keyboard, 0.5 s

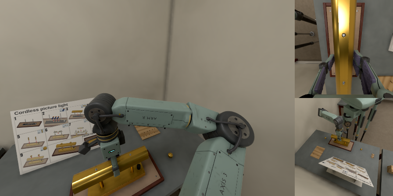R -124 384 237, 0 100 0, -44 0 90, 51. Base. Camera 518, 0 41 91, 100 0 0

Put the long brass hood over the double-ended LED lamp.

> f8 x9
